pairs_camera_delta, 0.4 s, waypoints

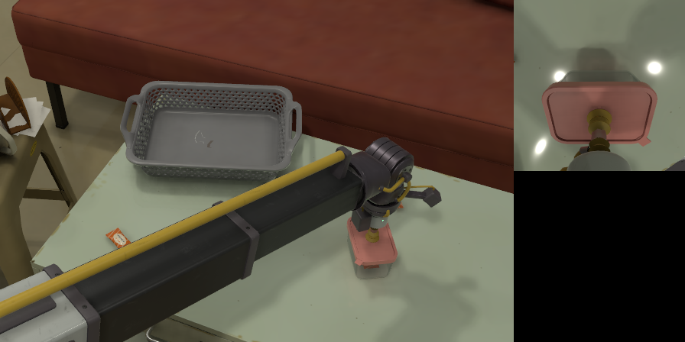R 205 123 1306, -1 70 71, 35 67 -65, 0. Camera 1504, 2 -70 -71

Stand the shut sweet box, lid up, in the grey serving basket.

position x=-2 y=-47 z=-44 rotation rx=+0.0 ry=+0.5 rz=+0.5
